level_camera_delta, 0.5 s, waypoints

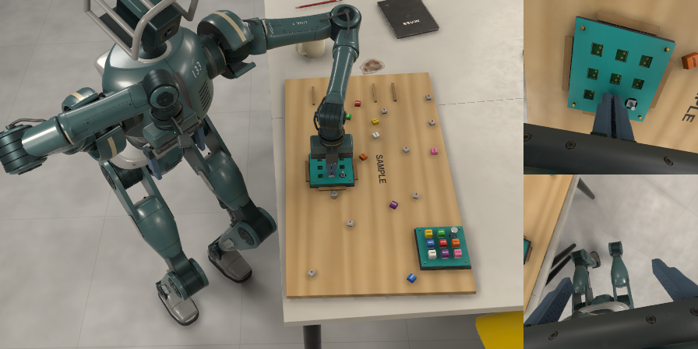R -270 1076 983, 0 100 0, -75 0 -66, 110. L 81 1399 1205, 0 100 0, 100 0 -2, 3. Base. Camera 1450, -6 76 65, 100 8 0

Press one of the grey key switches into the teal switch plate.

L500519499500500500497 B500500500
